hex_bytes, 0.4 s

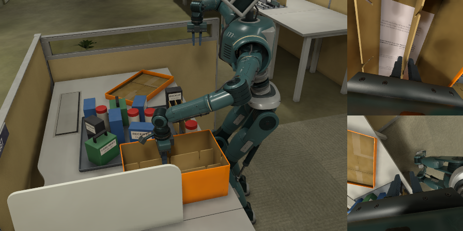R 110 630 1790, -1 100 0, 100 1 -5, 26. L -76 850 1011, 0 100 2, -22 -2 98, 17. Base. Camera 949, -2 53 85, 100 4 0

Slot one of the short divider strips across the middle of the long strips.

800800800800800800C3F7FE80B6BA800800800D8C800800800
